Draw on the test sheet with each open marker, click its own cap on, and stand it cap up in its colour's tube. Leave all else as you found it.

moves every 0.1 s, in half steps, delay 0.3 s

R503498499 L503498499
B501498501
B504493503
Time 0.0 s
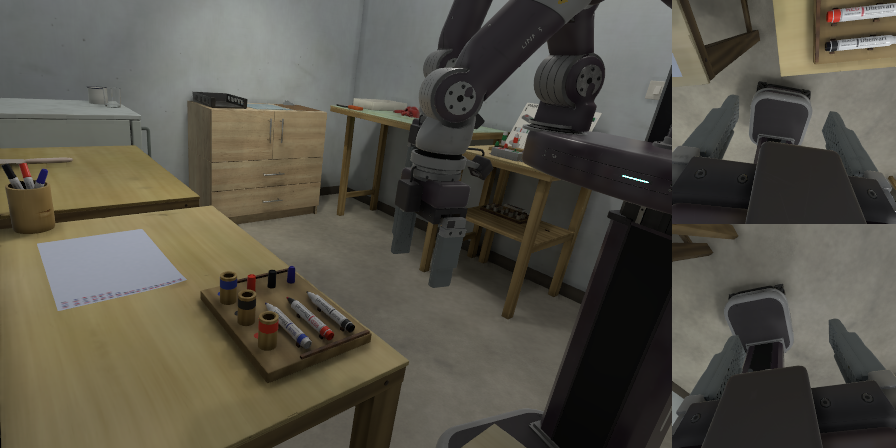C521 R550556464499600500464500593094e577434471 L536565385501600500464500593094e585460390

B509486506
B513479510
B518472513
B522466515
B525461518
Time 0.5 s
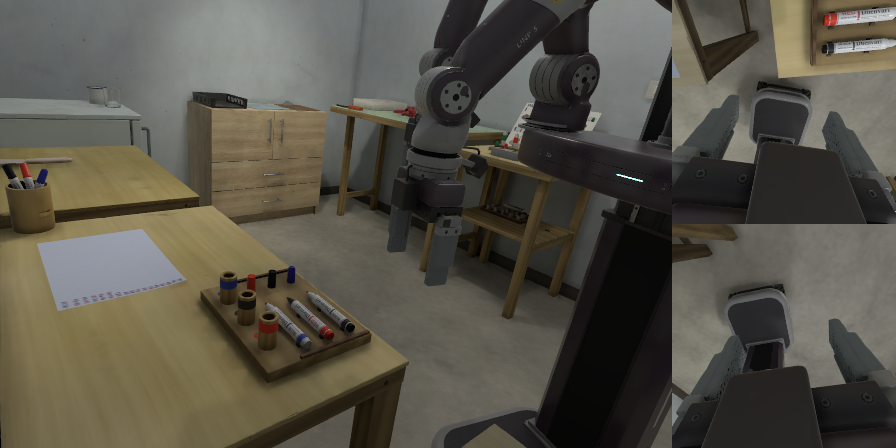C521 R547555465499600500463500593094e574434473 L533565386501600500463500593094e583460391

B528456521
B532451523
B535447524
B537444526
B538441527
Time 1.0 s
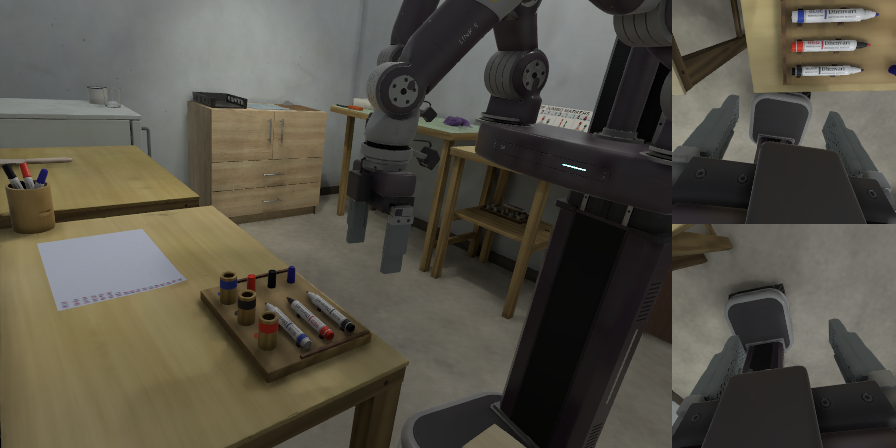C521 R528556471499600500458500591094e554434481 L520565391501600500457500590094e568460400

B539440528
B539440528
B539440528
B539440527
B538442526
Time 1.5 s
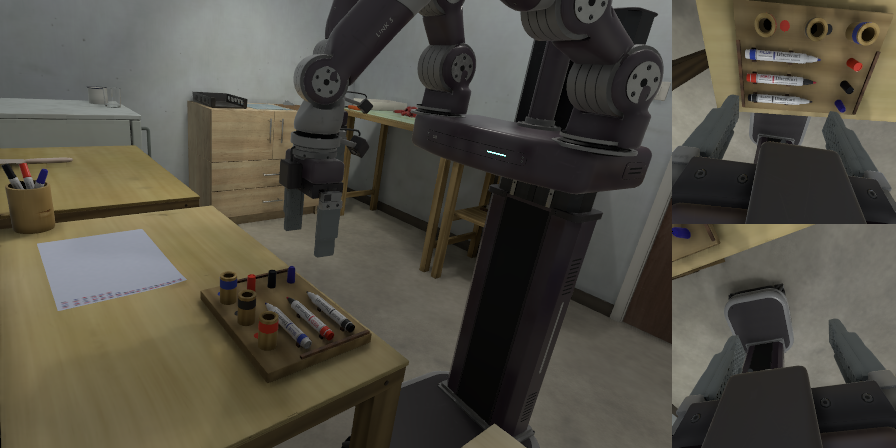C521 R493556481500600500448500586094e521434492 L493565400501600500448501585094e543460412

B535445525
R503498499 B533449524
B531453522
B527458520
B524463517
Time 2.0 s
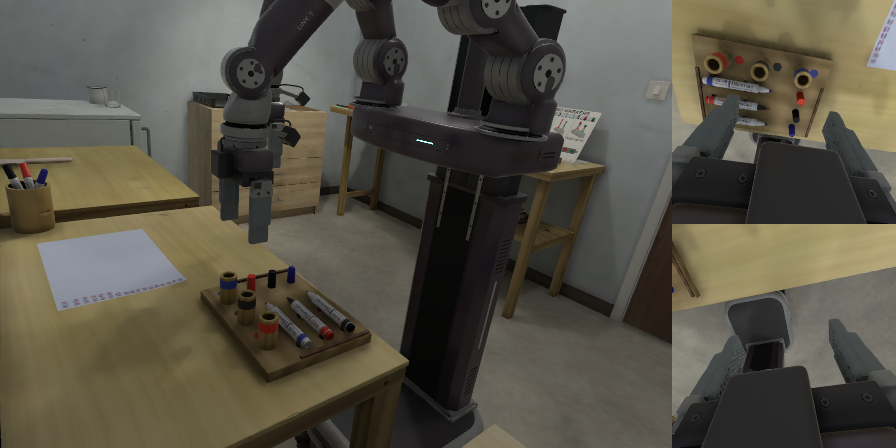C521 R460556486500600500440500580094e487434499 L468566405501600500440501580094e516460423

B520469514
B516475511
B511482508
B507489505
hold
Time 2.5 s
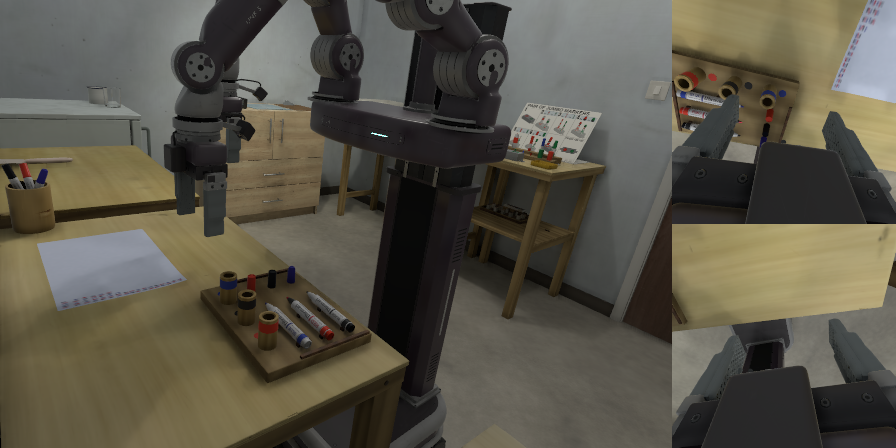C521 R438556487500600500435500576094e463434502 L451566407501600500435501576094e497459428

hold
hold
R502504501 L502504501
R499518502e498520499 L499518502e498522499
R500534500e500536500 L500534500e500538500
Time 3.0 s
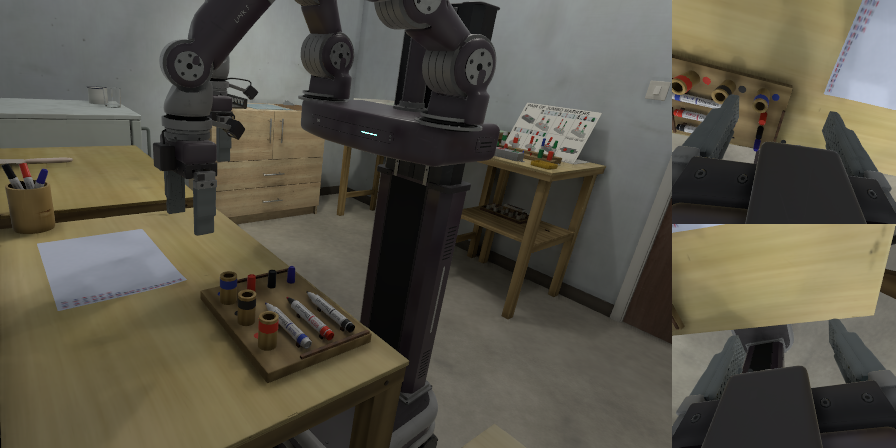C521 R435556487500600500434500575094e457434503 L449565407501600500434500575094e493459429

R503546499e498548499 L503546499e498548499
R503550499e493550495 L503550499e497550498
R502546501e493548495 L502546501e497548498
R502538501e498542499 L502538501e500542500
R502532501e503538502 L502532501e502538501
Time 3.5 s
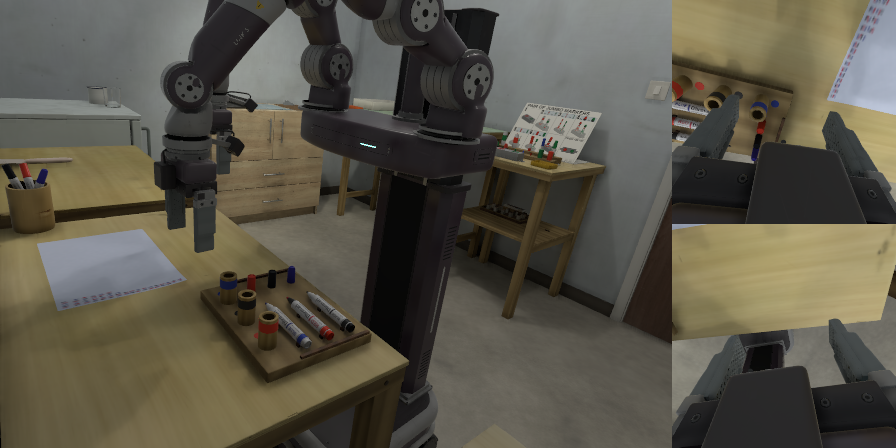C521 R434563487500600500434500575094e456441503 L448572407501600500434501575094e492466429

R502522501e508528506 L502522501e503530502
hold
hold
R503498499
L503500499
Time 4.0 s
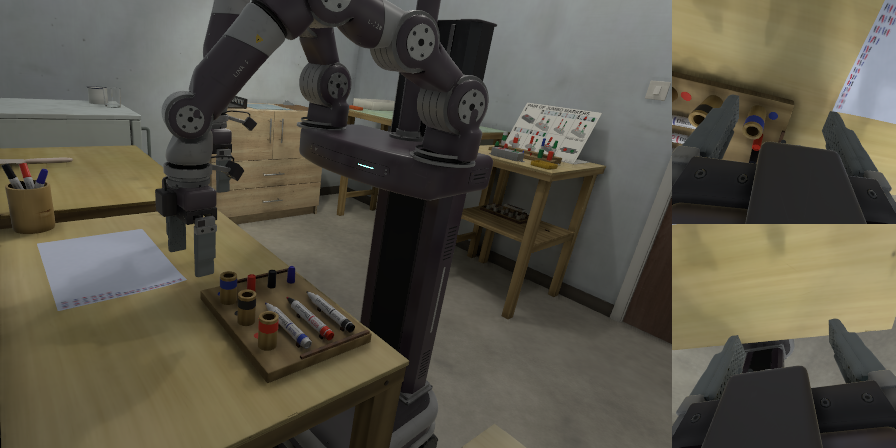C521 R434573487500600500434500575094e456451503 L448583407501600500434500575094e493477429

hold
R510498492499500502460 L508496498500496500460
R526496476498498503460 L519492496503488499460
R545492458495496504460 L532488493504478501460
R561490442494494505470 L542486488506470499474
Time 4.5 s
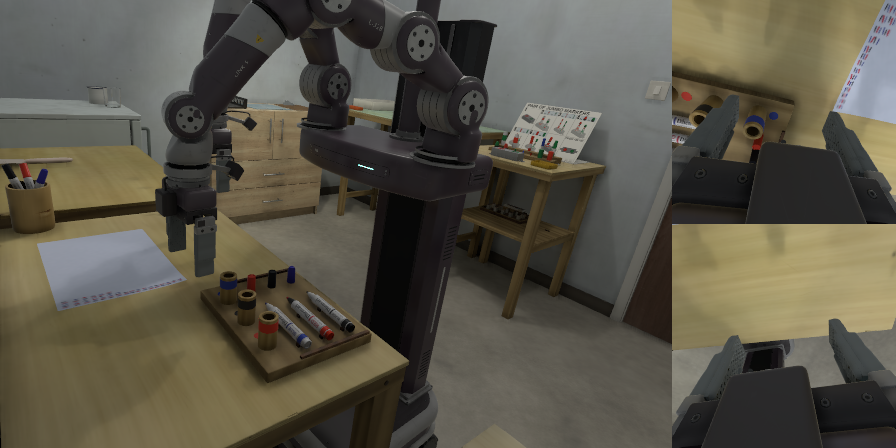C521 R434573487500600500434500575094e457452503 L448583407501600500433500575093e493477429

R568490432494492505500 L549484485506466499500
R566490431492492504500 L550482483507464500500
R563490436492492504500 L550482483508464498500
R558492443492494504500 L551482486508464498500
R556492446492494504500 L549482488507464497500
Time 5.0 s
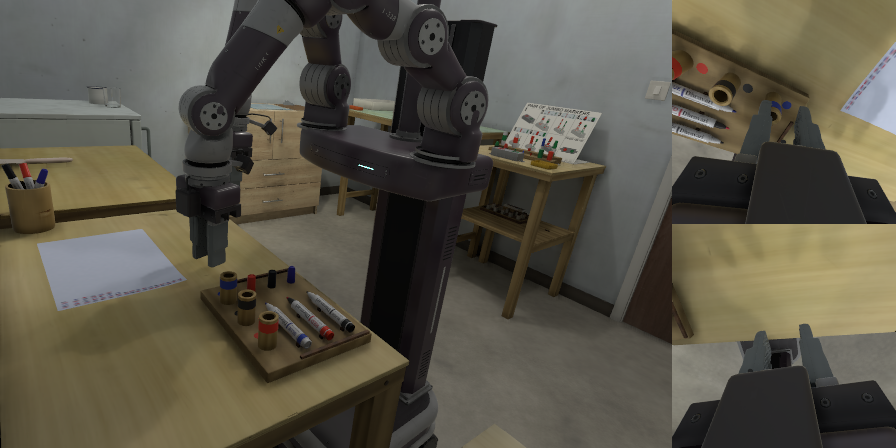C521 R448571473495600496430500572034e466450497 L458579405500600504417498556028e497472427

R556492446493494503500 L549480485506464499500
R556492446493494503500 L549482485506464499500
R557492445492494504500 L549482485508464498500
R561492440492494504500 L548482487508464498500
R567492434492492504500 L548482487507464497500
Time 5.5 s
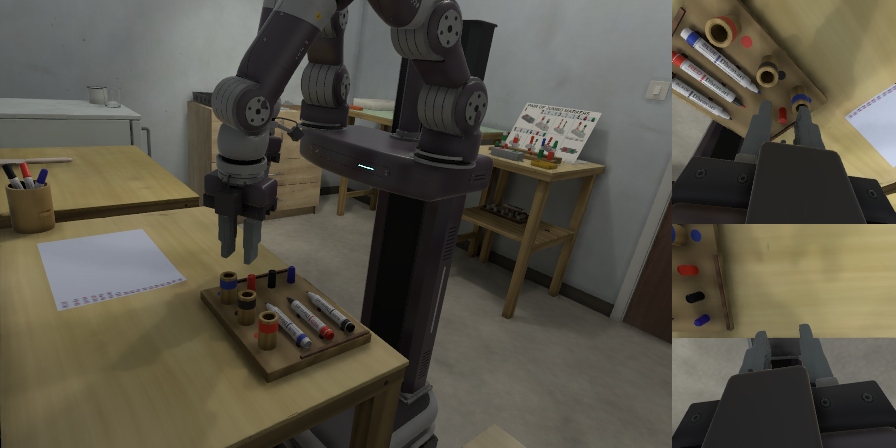C521 R463569458491599490427500568034e478449492 L471575400498599511403495525028e506465422

R568496432492492504500 L548484487507464497500
R567506434491492506500 L545488487506466499500
R555518443491492506500 L537498489506464499500
R539530461492492504500 L529510493508464498500
R525538474492492504500 L519522496508464498500
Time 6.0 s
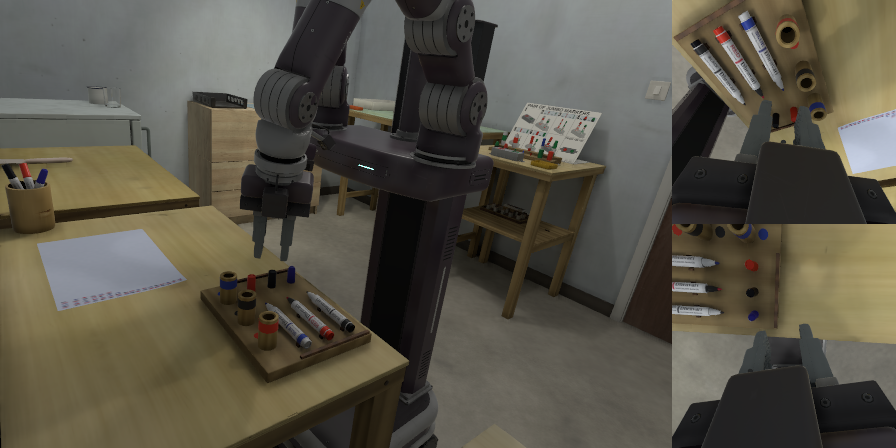C521 R479568441487598483423500563034e489452487 L484571396494598516400496491028e515460418

R520542482492494504500 L511534498506464499500
R515544486493494503500 L506542502506464499500
R507544493493496503500 L501548503506466499500
R503534499496496502500 L499544502506470499500
R501516503 L499534502504476501500
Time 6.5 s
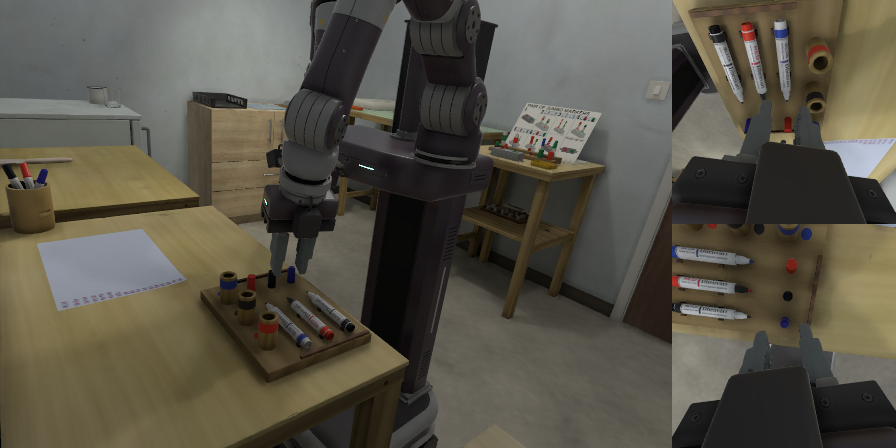C521 R488577431483596476419500558034e496461481 L489576395489597520409498459028e519462414

L501520503502484501500
hold
hold
hold
hold
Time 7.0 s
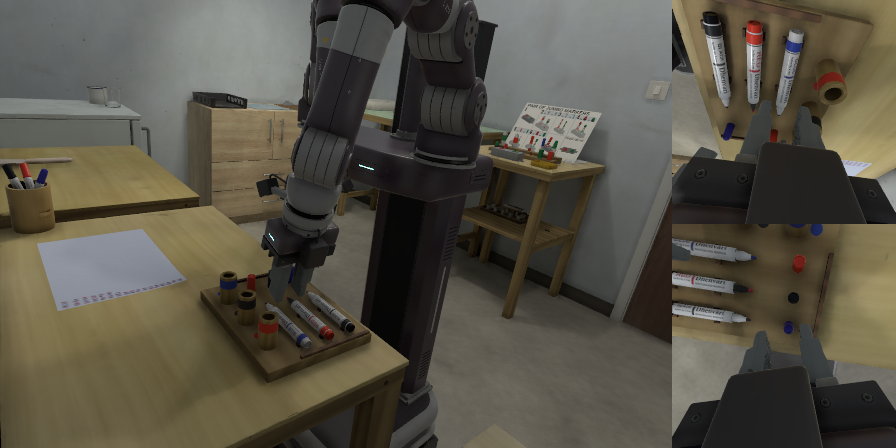C521 R488583431483595474417500556034e497468480 L489586395485596522420501440028e518469409

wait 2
L498496506
R499496504
hold
R499498502
hold
R499502502 L499500502
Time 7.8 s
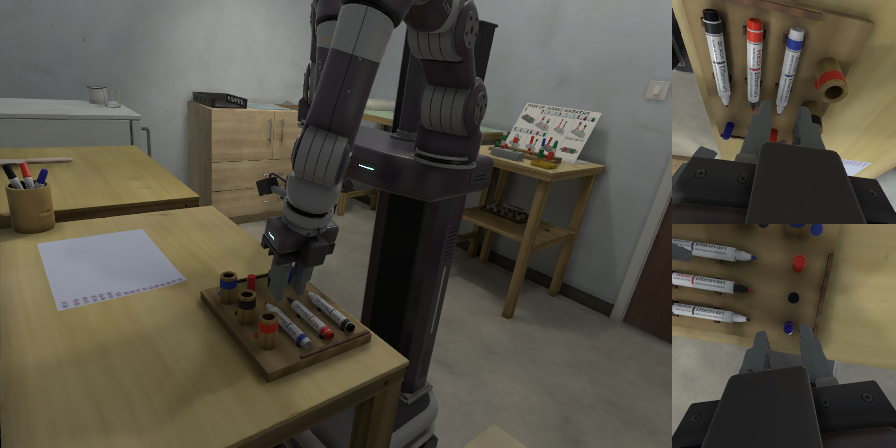C521 R488583431483595474417500556034e497468480 L489585395485597521420501440028e517469409

R496516502499502502500 L501518503
R493534500499504502500 L501536503500498500500
R494544501 L501548503
R497546501 L502550501
R499538502 L501542503
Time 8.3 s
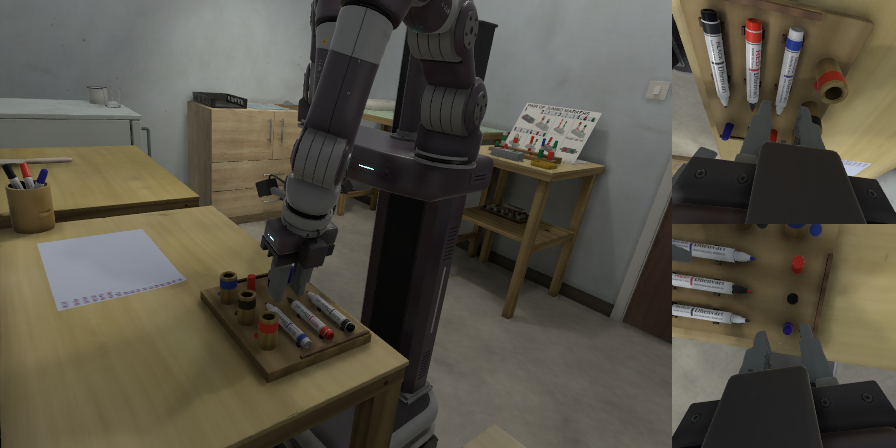C521 R488585431482595474418500557034e497470480 L489587395485597521420501440028e517470408

R501528503 L501530503
R502514504 L501514503
hold
hold
R499498502498500499466 L499498502500500500472
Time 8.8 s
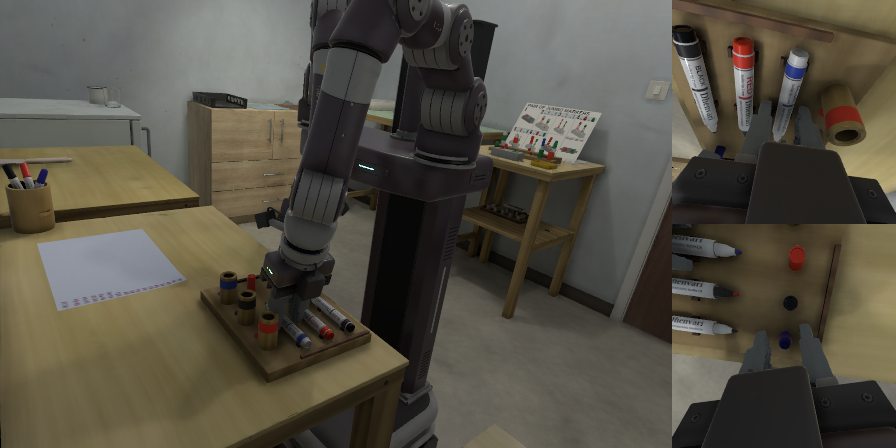C521 R487596430481595475418500558034e497480478 L489599395485596521421501439028e514479405

hold
hold
hold
R501496503
R497474508
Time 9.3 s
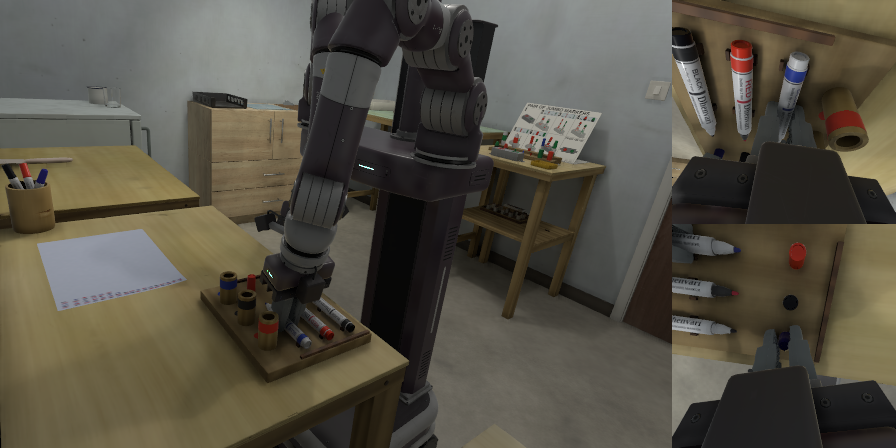C521 R487596430482595474418500558013e496480478 L489600395485596521421501439015e514480404

R490448515502502501500
R483442529507504500500
R476450542512508496500
R475460544515510496500
R476466542517510497500 L501494503
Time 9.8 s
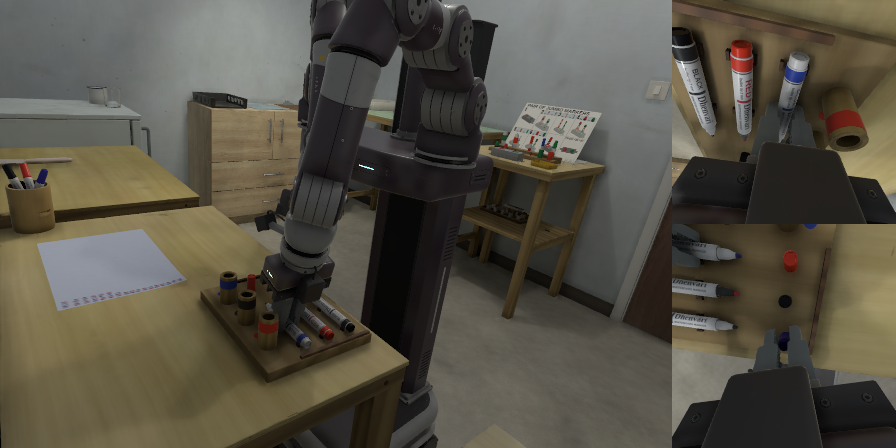C521 R486589432481595474419500558013e496476480 L489600395485596521421501439014e514480404

R483472539517510497500 L499474502
R487478537518512495500 L497452505498502499500
R487480537518514495500 L482434519494506498500
R485480540516514491500 L465424537487510498500
R483480542512514489500 L452424549484514499500
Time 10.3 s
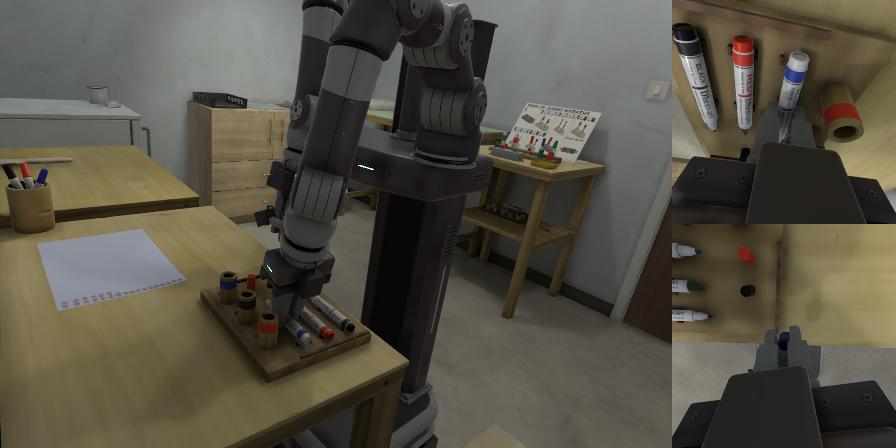C521 R480580442483598489424495565013e492462480 L489596395485597521420501439014e514478405

R483482539511514488500 L446428555482516498500
R486490531505512486500e472484502 L448440552482516498500e491470545
R489496524497510486500 L451448544484514499500
R491500520495510487500 L451456539486512500500
R489502519492510487500 L450462538486512500500
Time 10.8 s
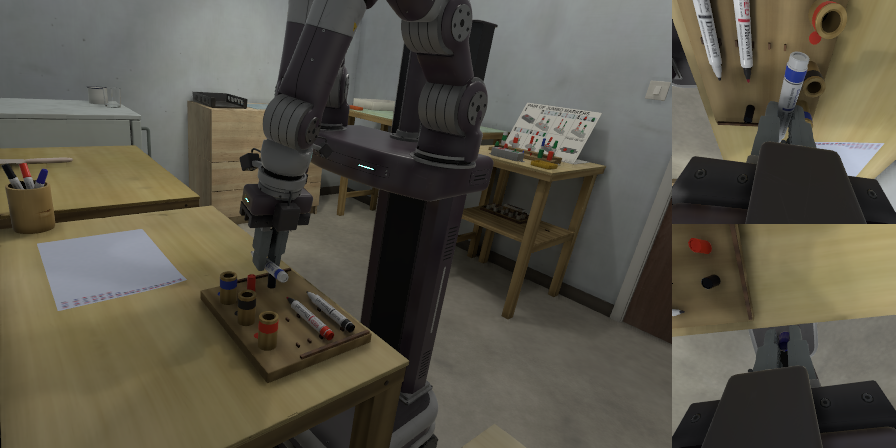C521 R476575452492600502432493573013e487456481 L478578405488599509414494449014e512462421

R490500518492508490500 L445468538484514499500
R492500516492506490500 L441474537484514499500
R494502513492506490500 L430484535483514500500
R492502512494506491500 L421492534481516499500
R492502512494504491500 L413504532479516498500
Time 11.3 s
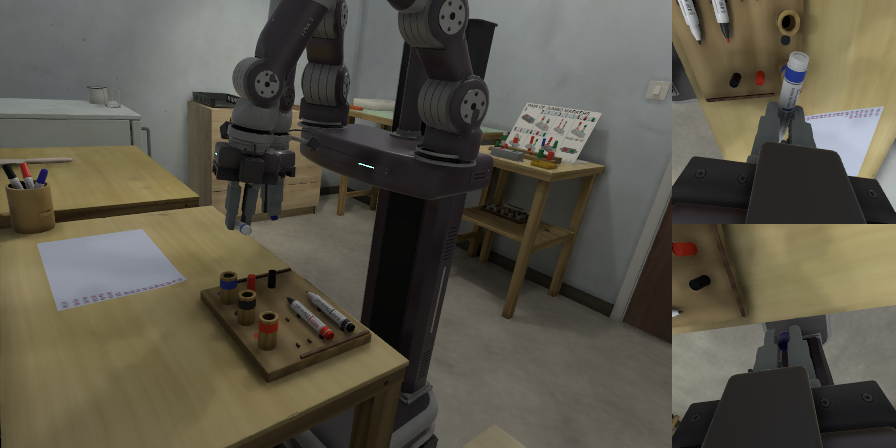C521 R473576457504600496438505579013e480454484 L464568415490599496408489461014e508455435

R494502513492506490500 L408516529478518500500
R493502514491508489500 L407528526478518500500
R492500516491508489500 L408536525480518501500
R490500515489508488500e479510527 L415548522479518503500
R489502517487508487500 L422560519477518501500
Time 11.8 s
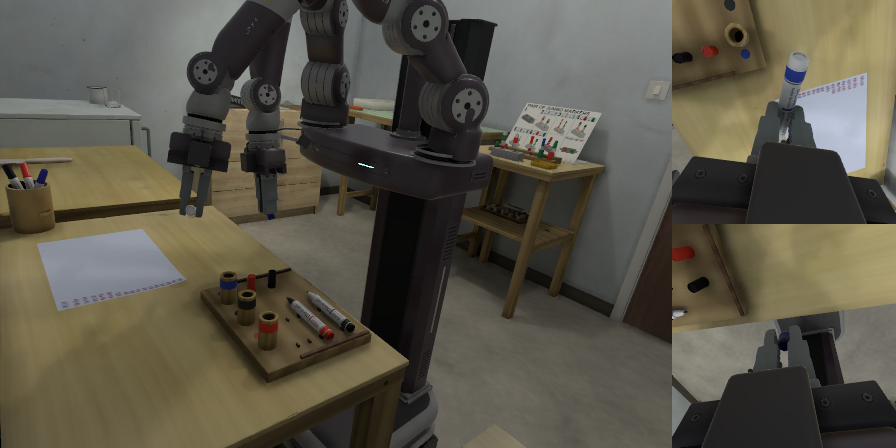C521 R470577460512599489444516581013e475455489 L441569423490597479404486478014e497463445

R487504523488510482500 L434570515478518500500
R483504525485512480500 L443574512480516501500
R484504523486512481500 L460564509484514502500
R489502517489510485500 L474548506487510501500
R496500509493506493500 L489526502
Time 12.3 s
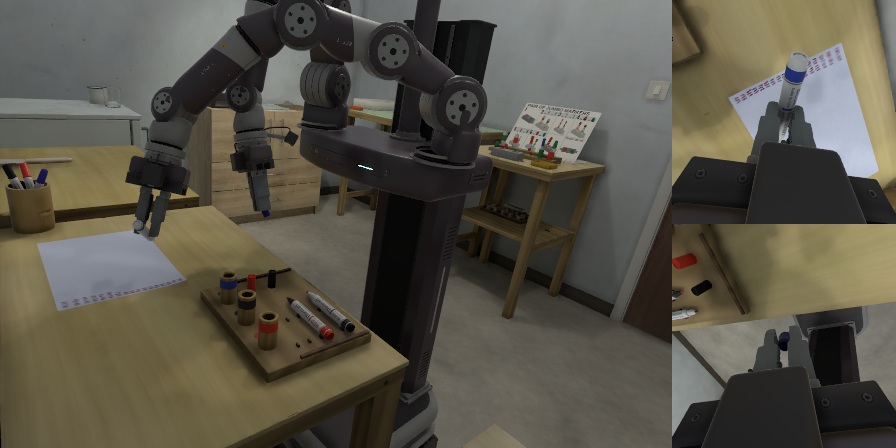C521 R467577465525594477455532583013e469458497 L420584428487592463401485496014e483485454

hold
L504500498
hold
L503500499500502500500
hold
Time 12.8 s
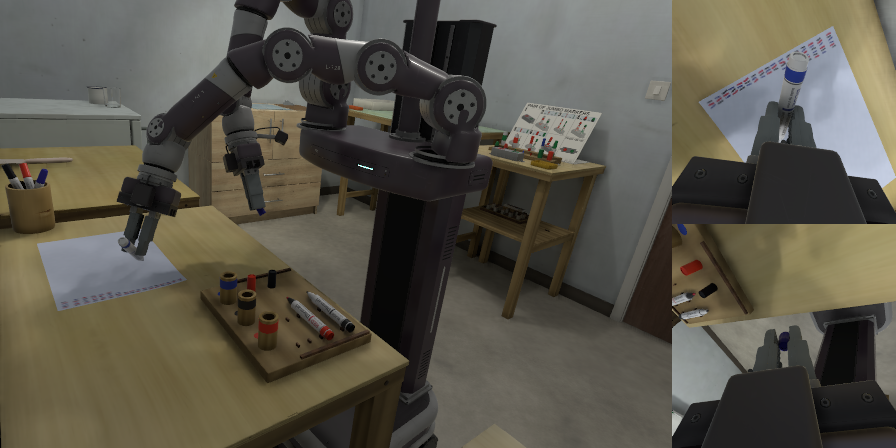C521 R464578468531590468463542583013e464462503 L415593429485589457401484503014e478499457

R503498499
R504498498
hold
hold
hold
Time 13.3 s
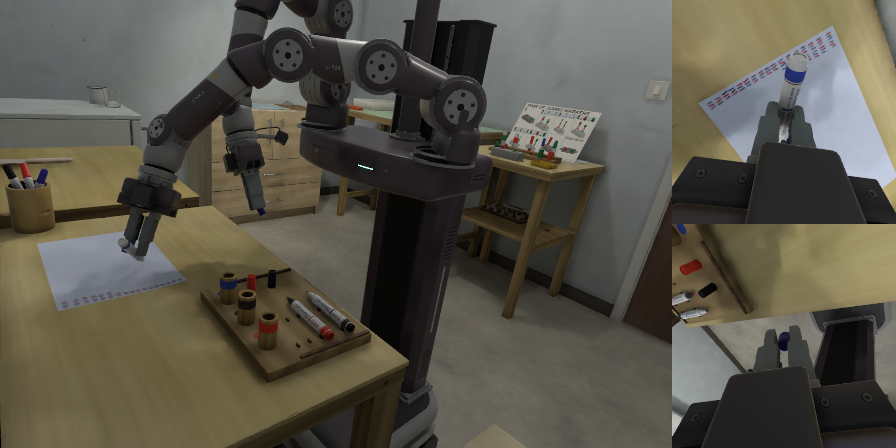C521 R464578468531590468463542583013e464462503 L415593429484589457401485504014e478499457

L503506495
L504516491
L505518489
L508512488
L518504481
L527504468
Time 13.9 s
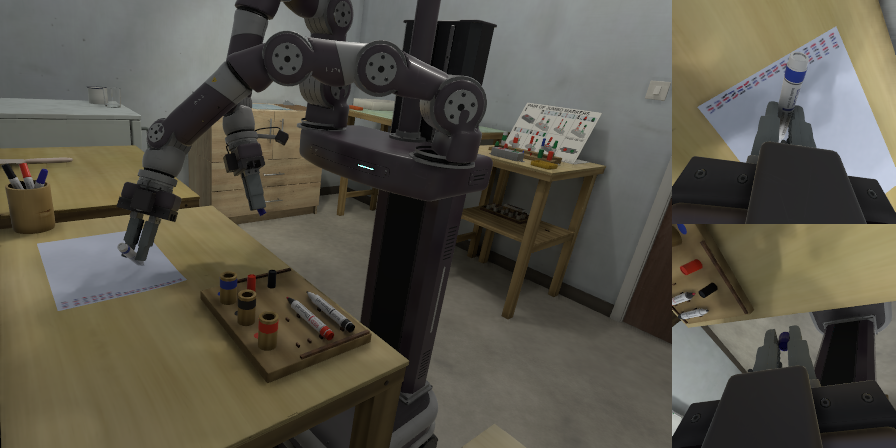C521 R464578468531590468463542583013e464462503 L415595428485589457401485504014e478501456

L530504463
L533502462
Re502500501 L532500464e503480478
L530496467
L520484475
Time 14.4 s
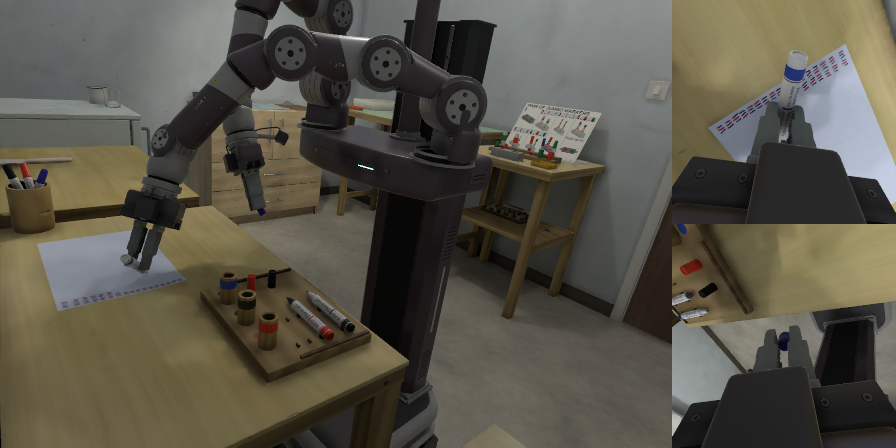C521 R464578468531590468463542583013e464462503 L420596421484589458401484504015e479498453

L515472486500498500500
L511454491509492501500
L516448491518486502500
L522446489525484502500
L531448487528482502500
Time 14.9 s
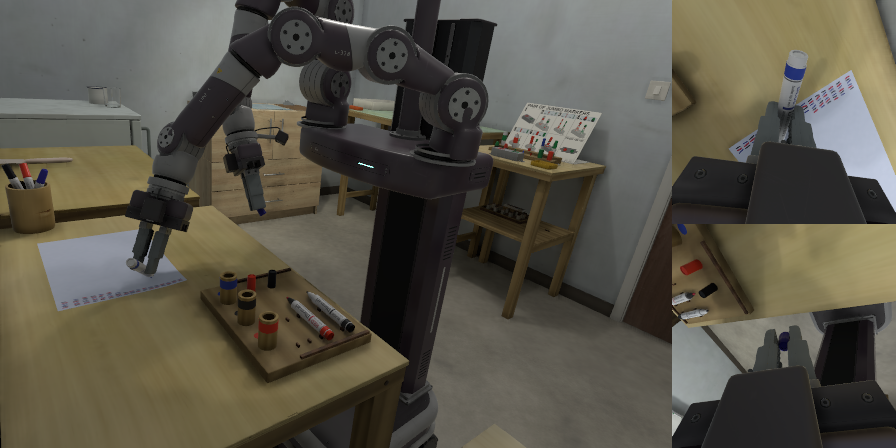C521 R464578468531590468463542583013e464462503 L425594415484589457401484504015e481492448

L536450486528482502500
L541452487528482502500
L545454484528480502500
L547454484529480503500
L549456485531480504500
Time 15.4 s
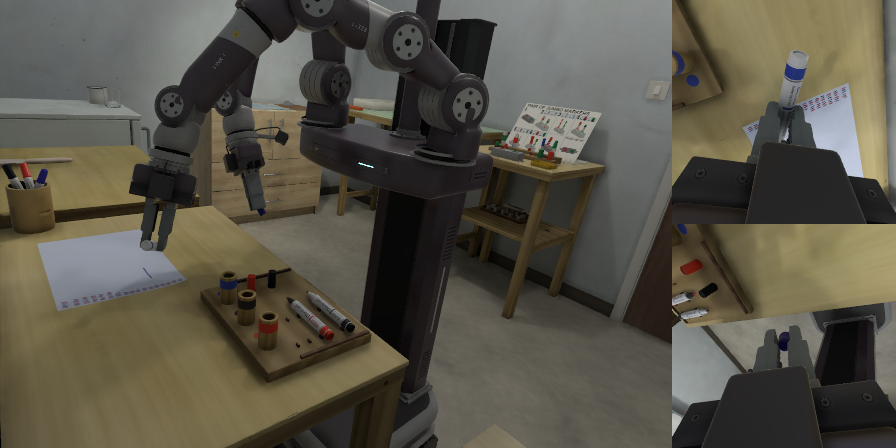C521 R464578468531590468463542583013e464462503 L432579412487596476403483484015e487478441

R502496497498500499500 L553458486530480506500
R502484475496502495500 L558466486529478508500
R502470448492506490500 L561472486528478509500
R500456422489510485500 L561478486528478509500
R501446406485512480500 L562484487527480511500
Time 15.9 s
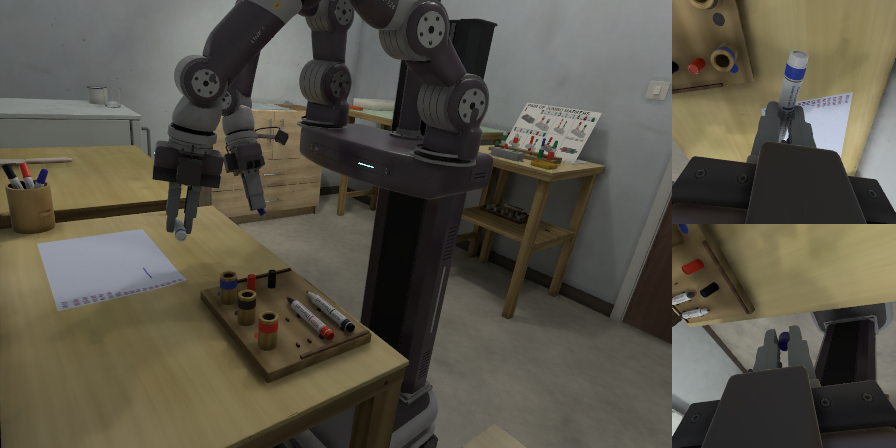C521 R464578467532589468463543582013e464462503 L445569408485599499409486462015e498466432

R501442399483512479500 L561492488523480513500
R499440398483512479500 L562496491520478514500
R498440400480512479500 L564500491520478514500
R499440398480512479500 L564500491521480515500
R503444396483514479500 L570502490523478516500
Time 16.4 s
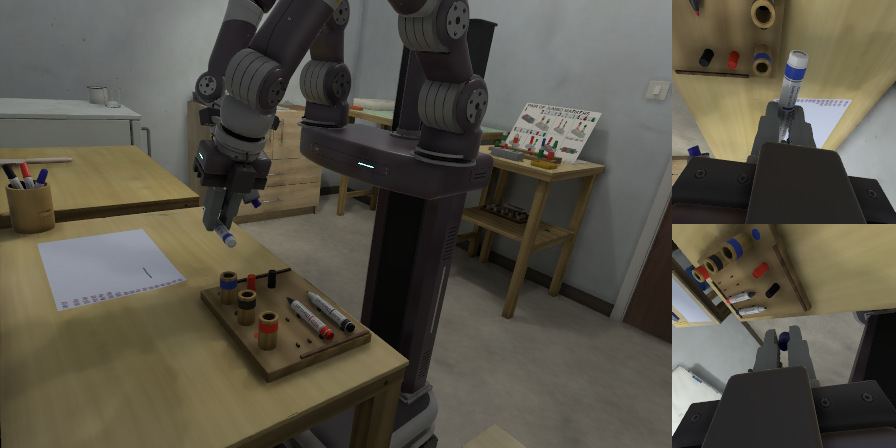C521 R464565444541579455479556580013e464460498 L461565404473595517420487442015e511458424

R511452399485512480500 L576502489523476516500
R530478414487508487500 L578504488523474516500
R543502433491506492500 L574502490523476516500
R544514457 L561502493520480514500
R530514477496502499500 L542502495513486509500
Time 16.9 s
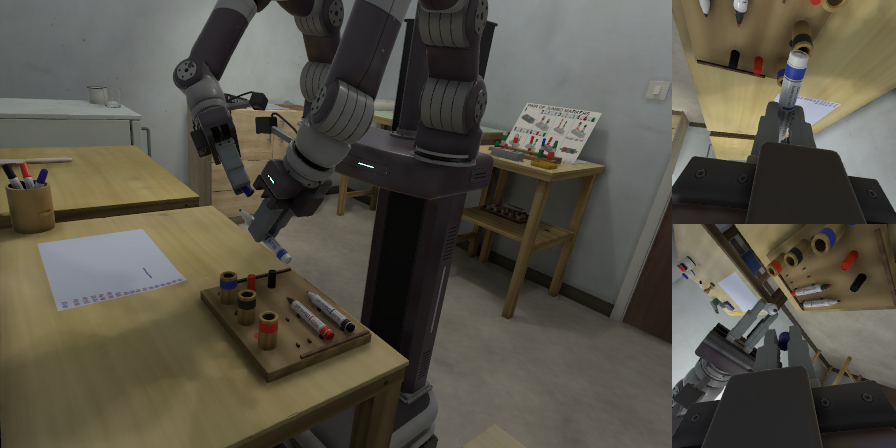C521 R466552417549564441498569573013e464463490 L479565402454585527436490424015e524457416

R514508493 L521500497507494505500
R504502501 L506498502
hold
hold
hold
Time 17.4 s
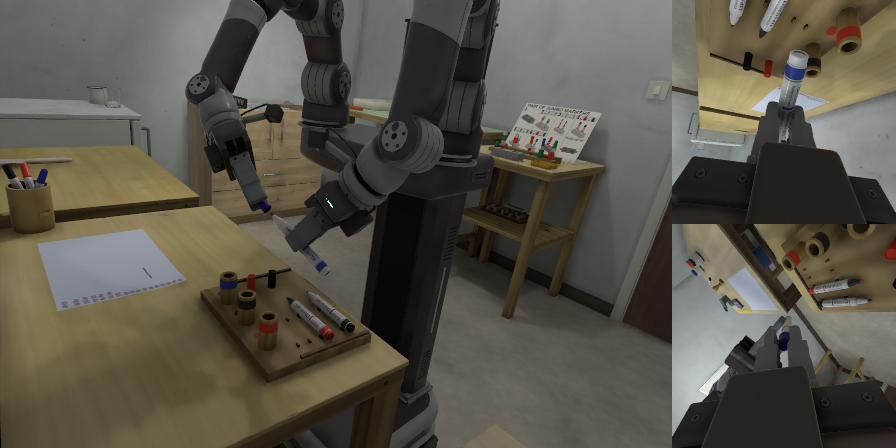C521 R474555408549561438501571570013e467467484 L491566400442576531448495415015e535459409

hold
hold
R499496504 L502500501
hold
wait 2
R503504499
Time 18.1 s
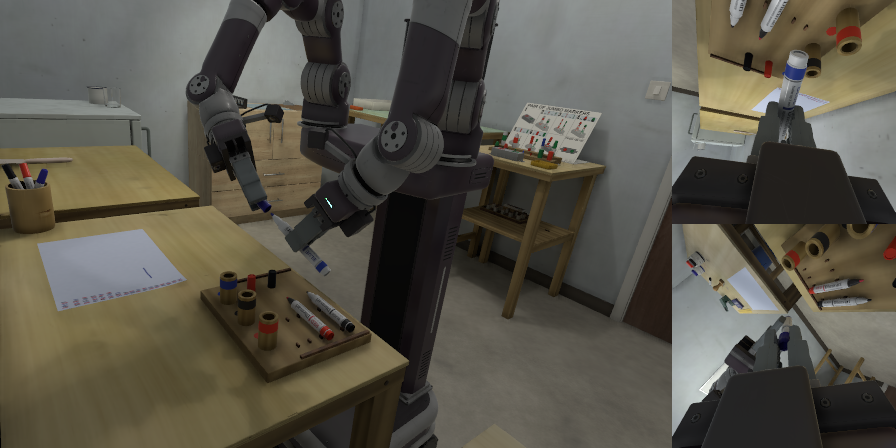C521 R474555409549561438501571570013e467467484 L491566400443576531448495415015e535459409

R509508497
R516510491 L501498503
R521510490
R522512489
R522512489
R521510490
